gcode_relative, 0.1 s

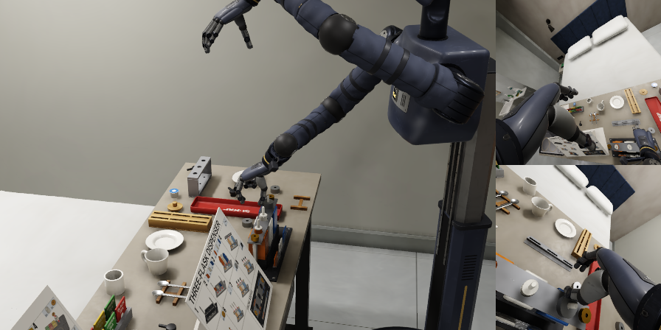R 527 -166 148, 0 0 -100, 94 -35 0, 43, tips 23 19 124, 24 77 125, 7 78 125, -10 40 66, -21 39 60. L 592 -108 675, 0 0 -100, -100 0 0, 96, tips 15 12 123, 21 -106 124, 4 -106 125, -13 -107 122, -28 -104 102. Base. Camera 756 1642 1183, -11 -89 -45, -99 13 -2

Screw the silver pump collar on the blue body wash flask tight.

T1 G91 G1 X-7.4 Y-3.0 Z0.2 A0.0 B0.0 C0.0 S42.8
T1 M100 (thumb) -2.1 0.5 -0.2
